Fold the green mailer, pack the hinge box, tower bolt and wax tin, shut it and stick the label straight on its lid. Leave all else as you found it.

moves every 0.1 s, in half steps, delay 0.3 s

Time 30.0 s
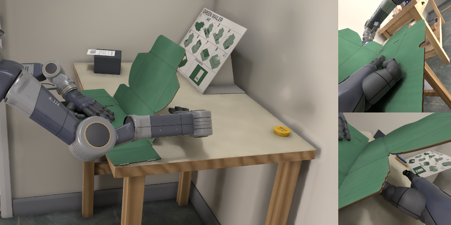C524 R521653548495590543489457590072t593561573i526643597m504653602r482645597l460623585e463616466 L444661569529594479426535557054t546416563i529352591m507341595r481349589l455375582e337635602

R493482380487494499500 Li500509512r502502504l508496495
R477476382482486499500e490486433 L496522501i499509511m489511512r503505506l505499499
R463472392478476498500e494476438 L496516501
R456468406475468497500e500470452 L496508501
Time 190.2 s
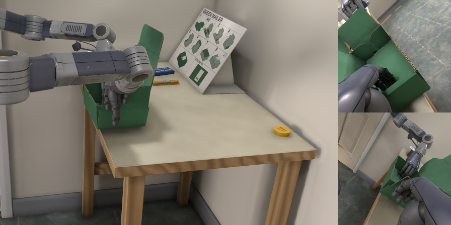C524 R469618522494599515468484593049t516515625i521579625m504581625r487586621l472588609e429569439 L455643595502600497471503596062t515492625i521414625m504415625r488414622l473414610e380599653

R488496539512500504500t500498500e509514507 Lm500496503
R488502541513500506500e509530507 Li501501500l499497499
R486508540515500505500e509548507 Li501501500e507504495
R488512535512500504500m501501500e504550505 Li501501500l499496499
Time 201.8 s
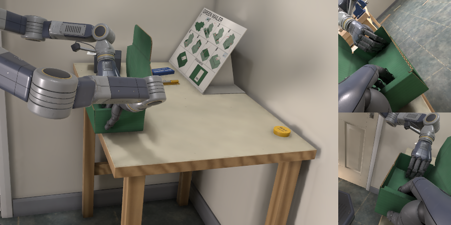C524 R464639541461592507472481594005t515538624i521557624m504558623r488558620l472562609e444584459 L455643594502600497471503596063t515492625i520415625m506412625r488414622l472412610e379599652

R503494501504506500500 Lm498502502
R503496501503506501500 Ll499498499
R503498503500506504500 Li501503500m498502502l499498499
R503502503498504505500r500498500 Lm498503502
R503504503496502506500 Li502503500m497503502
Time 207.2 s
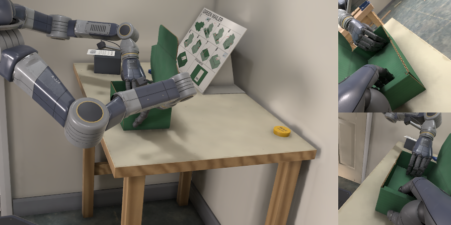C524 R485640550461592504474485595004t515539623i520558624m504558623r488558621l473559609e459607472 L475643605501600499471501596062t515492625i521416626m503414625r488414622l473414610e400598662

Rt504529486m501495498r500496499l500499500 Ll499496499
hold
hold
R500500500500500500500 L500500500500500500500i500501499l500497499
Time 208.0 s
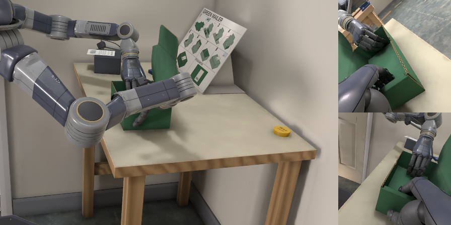C524 R485640550461592503473485595004t516540623i520559624m504558623r487558621l472559609e460607473 L475643605501600498471502596063t515492625i521417625m504411626r488414622l473412609e400599662

Rt503520491i500489496m500496498 L496502500m500501500
Rt501506498i500497499m500499499r500499500 L496506500l500498499
Rt500499500i500501500m500501500r500501500l500501500 L497512499m500502500l500498499
R497498499t500498500i500502500m500502500r500503500l500503500 L498518501m500502500
R497492499501502497500t500497500i500503500m500503500r500504500 L497524503m500502500
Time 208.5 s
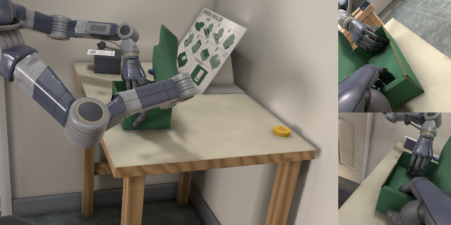C524 R485640550461592504473485595004t516539623i520559624m504559623r487558621l472559609e460607472 L475643605501600499471501596063t515492625i521415625m504411626r488414622l473413610e400599662

R497470497507502486500t500495500i500504500m500505500r500505500l499506500 L497526503l499497499
R495446493513504473500t500491500i500507500m500506501r500506500l500508500 L497526503i500499501m500502501
R497426486517508463500t500492501i500506501r500505500
R500420478523514461500i501502501m500502502e459500441 Lm500502501
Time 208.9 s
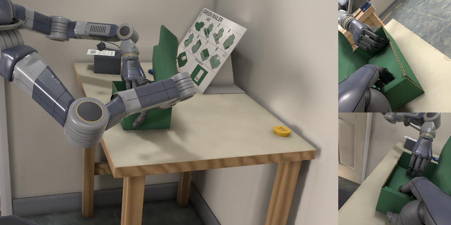C524 R485637550465594507474483595012t516535624i520562624m504562623r487562621l472562609e458607470 L475643604502600497471503596062t515492624i521415625m504413625r488414622l473415610e400600662

R514440464530524468500m500500501e443520443 Lm500503501
R529464450536530481500e428546455
R541486441540536493500e422562473 Li500498501
R548496438542538496500e420566489 Lm500503501
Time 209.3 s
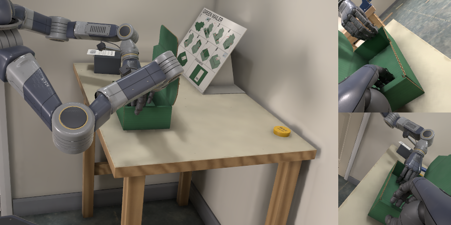C524 R486623546491597522477477594025t515528624i521567625m504567625r487567622l472569609e449608458 L475643604502600497471504596062t515492624i521416625m504413625r488414622l473415610e400600662

R548500436542538498500e423566503
R548500436540538499500 Lt499499500i500496500
R546502438540540499500
R549502450540538497500
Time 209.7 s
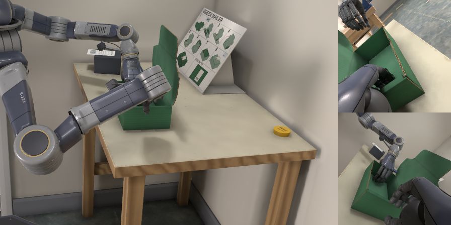C524 R497619532510584554503445584024t515527625i521566625m504566625r487567622l472569609e431622455 L475643604502600496471504596062t515492625i521416626m504414625r488414622l473415610e400600662

R553502481533530497500 Lm500504501
R556504521525524497500e500522532 Li500495500
R557506561516516496500e523510530
R554508586507510497500e536504531 Lt499498500
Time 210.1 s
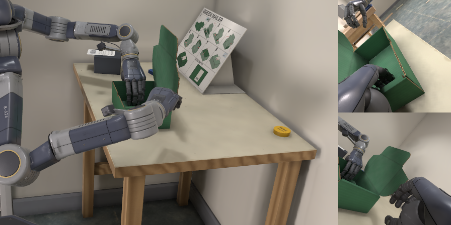C524 R509619522529564571522423560024t515527625i521566625m504566625r487567622l472569609e421634462 L475643604502600496471504596062t515492624i521416626m504414625r488414622l473415610e400600662

R536504591504508499500e531504529 Li500494500
R513502577502508499500e513508523 Lm500504500
R485500549499506498500
R462498524499504498500 Li500494499
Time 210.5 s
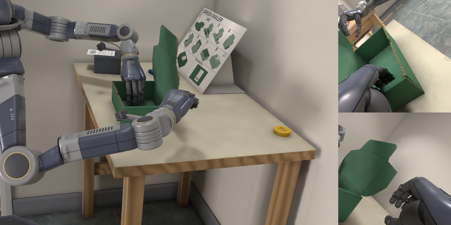C524 R520620536536558573526418552024t515527625i521566625m504566625r487567622l472569609e427635469 L475643604502600496471504596062t515492624i521416626m504414625r488414622l473415610e400600662

R444498511500504500500 Li500494499
R435498511498504501500 Li500493500m500505501
R434496518494512502500i500501500e435526520
R438494527493522505500e429526528 L496526506i500496500
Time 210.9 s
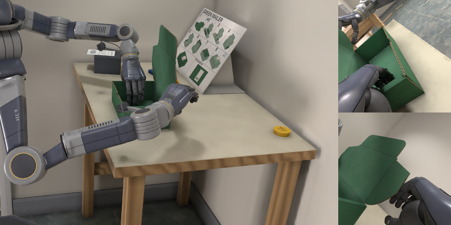C524 R514620544540557571528418550024t515527625i521566625m504566625r487567622l472569609e421640472 L475643604502600497471503596064t515493624i521414625m504414625r488414622l473415610e400600662

R450492531493530505500e439522535 Lt499497499i500497500
R462490535491532506500e450524552
R469488536492534507500i500502500e459524576 Li500501501m500504502
R479490539490532508500 Lt500498500i500502500
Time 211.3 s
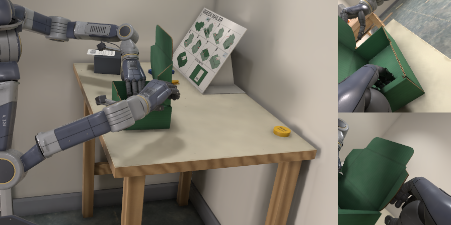C524 R501619549549561562538421548023t515527625i521565625m504566625r487567622l472569609e406646479 L475643604502600497471503596065t515493624i521410625m504415624r488414622l473415610e400600662

R486492540491528510500i501503501 Lm500503502
R490496540492528512500 Lt500498501i500503500
R501498545490526513500i501503501e581488476 Li500503500m500503502
R516494552488522513500e630472465 Li500504500
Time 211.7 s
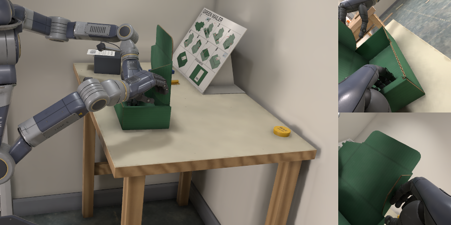C524 R497617555558567547552426542023t515527625i520565625m504566625r487567622l472569609e401649492 L475643604502600496471504596063t514491623i521411625m504415625r488414622l473414610e400600662

R532488548492518512500e636462484
R540490540496510510500 Li500504501m500502503
R536494526497504508500 Li500504501
R525496514497502503500i500501500m500502500 Lt501498501
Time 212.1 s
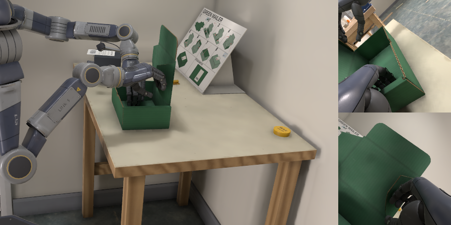C524 R499615564558575531566434536024t515527625i521566625m504566625r487567622l472569609e424644488 L475643604502600497471503596062t514491624i521413625m504416625r488414622l473414610e400600662

R513498506i500499500 Lm499501502
R505500502498500501500m500504501 Li500504500
Rm499505502 Lt501499500m499500502l500498499
Lt501500500
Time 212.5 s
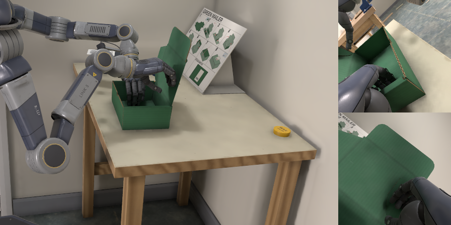C524 R505614568556578527570438534023t515527625i521567626m504564624r487567622l472569609e434640489 L475643604503600497471504596060t515491625i521415626m504416626r488414622l473414610e400600662

Rm499505502 Ll499497499
Rm500505501
Lm499499502l499496499
Rm500505501
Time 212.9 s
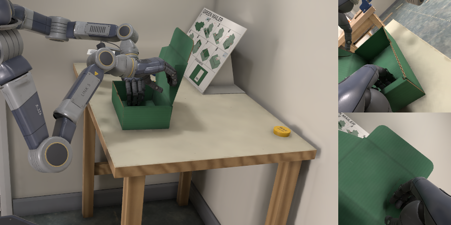C524 R505614568556579527570438535024t515527625i521567626m504565625r487567622l472569609e435640489 L475643604502600497471504596060t515491625i521415626m504416625r488414622l473415610e400600662

Lt501501499m499499501
Li500502499l499497499
Lt502501499m500498501
Lt502501500
hold
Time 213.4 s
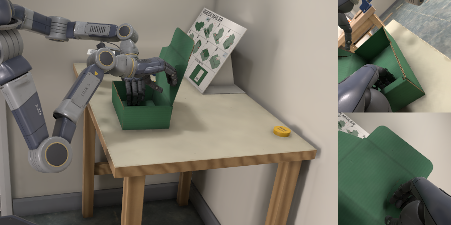C524 R505614568556579527570438535024t515527625i521567626m504567625r487567622l472569609e435640489 L475643604502600497471504596060t515491624i521415626m504416625r488414622l473412610e400600662

hold
R484500498498496505500 Li499503501
R465498494495494509500m500503501 Lm499498503
R440496490492490512500 Lt502502501
R419494485490484517500m501501500e506494489
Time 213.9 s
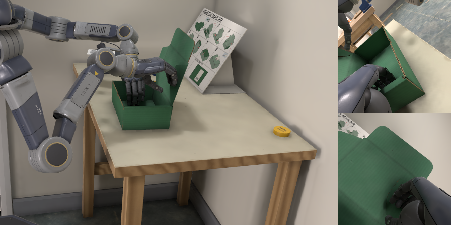C524 R505614568555579527571439535025t515527625i521567626m504567626r487567622l472569609e435640489 L475643604502600497471504596061t515491624i521415625m504415625r488414622l472412610e400600662

R417494486487480520500m501500500e518486486 Lm499497502
R426498488485478521500m501499499e530478490 Li500502500
R454506499480470521500m500498499
R483514511475460519500
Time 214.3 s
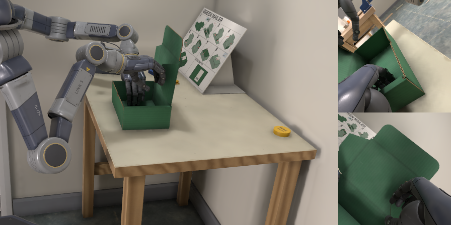C524 R488613565542587526573450547026t515527625i521567626m504569626r487567622l472569609e436639487 L475643604502600497471504596061t515491625i521415626m504415625r488414622l472412610e400600662

R503518518473454519500m499498500 Lm500497502
R513518521473452519500
R516518519473452519500 Lt501503500m500496502
R515520522475454519500 Lt501503500i500502500
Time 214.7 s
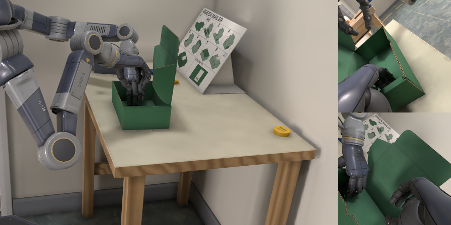C524 R481615566525595521564468570025t515527625i521567626m504568625r487567622l472569609e446631484 L475643604502600497471504596061t515491625i521415625m504415625r488414622l472412610e400600662

R513528521478458515500
R509538518482464514500
R505558513487476510500
R502576506493488505500
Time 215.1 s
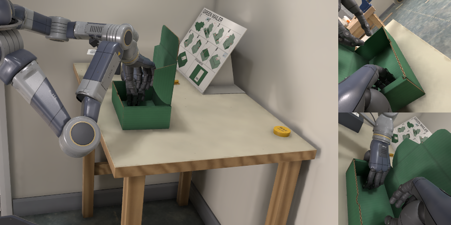C524 R484621570504600504534494594024t515527625i521567626m504566625r487567622l472569609e457620487 L475643604502600497471504596061t515491625i521415625m504415625r488414622l472412610e400600662

R501580502498496501500e468534489 Lm499495502
R502572499 Lt501504500
R500554500
R500538500
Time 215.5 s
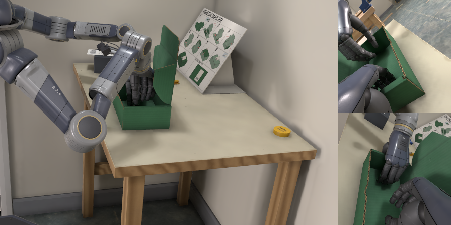C524 R485634572499600498523502597024t515527625i521567626m504566625r487567622l472569609e454624488 L475643604502600497471504596061t515491625i521415625m504415625r488414622l472412610e400600662

R501526502
R500528500
hold
hold
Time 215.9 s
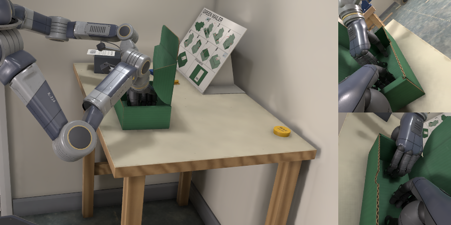C524 R485643572500600500523500597024t515527624i521565625m504566625r487567622l472569609e450628487 L475643604503600497471504596062t515492625i521414625m504415625r488414622l472412610e400600662

Rt499500500 L498522505t500493500i501509500m500507501r500508500l500506500
Ri499502500m501501500 L500516504t500489500i500512500m500512500r500512500l500509500
Rt499501500m501502500 L502506506r500512500l500509499
L504494509506502504500t500489500i500512500m501512500r500512500l500509499
Ri500503501 L507480512503504503500t500490500i500512500m501512500r500505500l500510500
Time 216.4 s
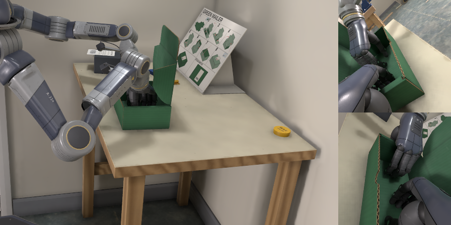C524 R485643572500600499523501597024t515527624i521565625m504565625r487567622l472569609e450628487 L475643604502600497471504596056t515488625i521418625m503416625r488421622l472418610e400600662

Rt500505499i500499500m500499500 L506462509498506501500t500491500i500505500m500505500r500505500l500505500e512476502
Rt501511498i500497500m499497500 L490442508493504499500t500497500i500505500m500505500r500503500l500505500e493476514
Rt501517496i500494499m499496499 L475428512488500496500i500502500m500501500e473480524
L468426522483496494500t500494498i500506499m500503499
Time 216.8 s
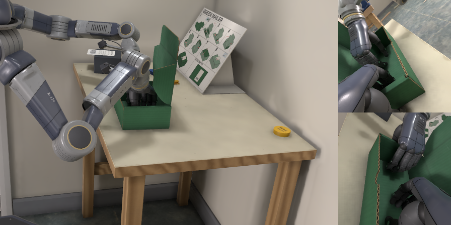C524 R485643572500600499523501597024t515526624i521565624m505566625r487567622l472569609e450627487 L476640606501600498473502596031t515477625i521431626m504430625r488430622l472428609e402597662

Rt501513497 L472432533478492489500t500499500i500501500m500501500
Rt499489503i500505502m500505502 L485456549473482485500t500493498i500503499m500502499
Ri500507503m500507503 L497478562468472480500t501490498i500505499m500503500
R498524490t499487503i500508503m500507503 L503492572465466477500t500501500i500499500m500501500e418566498
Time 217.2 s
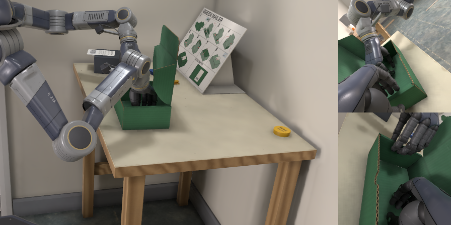C524 R485643573500600500523500597006t516541621i521561623m504561623r487567622l472569609e450628487 L471624609505599487472514595023t515472624i521435625m504433625r488433622l472431609e393596667

Rt499487503i500508503m500507503 L508498579464464475500m500499501e421570486
Rt499487503i500508503m500507503 L510502580464462474500t499507502e433574473
Rt499486503i500509503 L511504577464462475500m500499500e443572465
Rt499486502m500507502 L513502575464462475500e456566459
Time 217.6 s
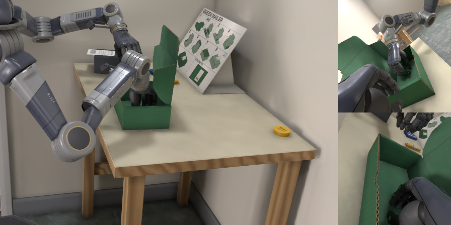C524 R485643572500600501523499597014t515534623i521563624m504564624r487567622l472569609e449628487 L471619626529589465456545577019t516469623i521436625m504435625r488433622l472431609e376610667

Rt499486502i500510502 L516502567467464477500
Rt499487502m500506502 L536504542472470479500
Ri500511502 L563506512478478483500
Rt500489502 L584508477487486490500
